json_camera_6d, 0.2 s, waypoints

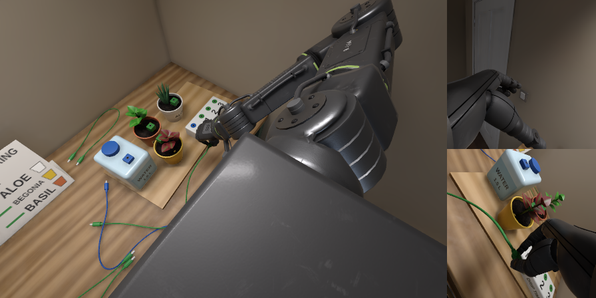R -42 -17 654, 13 32 94, -96 -20 20, 2, tips 12 30 105, 13 51 106, 6 38 54, -8 35 49, -18 34 44. L -506 137 6, -56 -26 79, 82 -32 47, 81, tips 13 10 103, 18 -89 104, 3 -89 105, -11 -90 102, -24 -88 86. Base. Head -54 60. Camera 710, 0 -50 -87
{"right": {"position": [-0.042, -0.017, 0.654], "rotation": [-0.253, 0.926, -0.281, -0.959, -0.201, 0.202], "gripper": 0.002, "thumb": [0.012, 0.030, 0.105], "index": [0.013, 0.051, 0.106], "middle": [0.006, 0.038, 0.054], "ring": [-0.008, 0.035, 0.049], "little": [-0.018, 0.034, 0.044]}, "left": {"position": [-0.506, 0.137, 0.006], "rotation": [-0.127, -0.910, -0.396, 0.821, -0.320, 0.473], "gripper": 0.081, "thumb": [0.013, 0.010, 0.103], "index": [0.018, -0.089, 0.104], "middle": [0.003, -0.089, 0.105], "ring": [-0.011, -0.090, 0.102], "little": [-0.024, -0.088, 0.086]}, "base": [0.000, 0.000, 0.000], "head": [-0.939, 1.050]}

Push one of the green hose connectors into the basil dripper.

{"right": {"position": [-0.082, -0.061, 0.598], "rotation": [-0.186, 0.773, -0.607, -0.981, -0.108, 0.162], "gripper": 0.000, "thumb": [0.014, 0.042, 0.101], "index": [0.015, 0.041, 0.103], "middle": [0.006, 0.038, 0.054], "ring": [-0.009, 0.035, 0.048], "little": [-0.018, 0.035, 0.043]}, "left": {"position": [-0.506, 0.137, 0.006], "rotation": [-0.127, -0.909, -0.396, 0.821, -0.321, 0.473], "gripper": 0.081, "thumb": [0.013, 0.010, 0.103], "index": [0.018, -0.089, 0.104], "middle": [0.003, -0.089, 0.105], "ring": [-0.011, -0.090, 0.102], "little": [-0.024, -0.088, 0.086]}, "base": [0.000, 0.000, -0.001], "head": [-0.927, 1.048]}
